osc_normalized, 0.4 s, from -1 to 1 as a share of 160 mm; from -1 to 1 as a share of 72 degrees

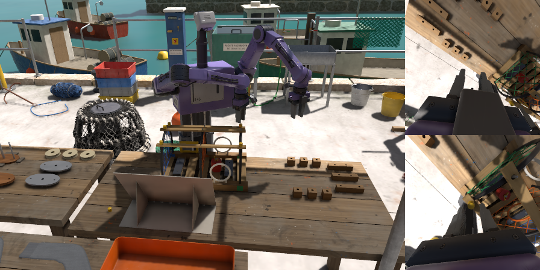R 311 122 287, 0 0 -100, 57 -82 0, 34. L 491 351 346, 0 0 -100, -1 -100 0, 34. Base. Camera 1763 -593 1033, -84 29 -46, 33 94 -2

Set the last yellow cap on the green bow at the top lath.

[0.114, -0.564, 0.049, -0.002, 0.004, -0.050, 0.28, 0.000, 0.000, 0.000, 0.000, 0.000, 0.000, 0.28, 0.000, 0.000, 0.000]
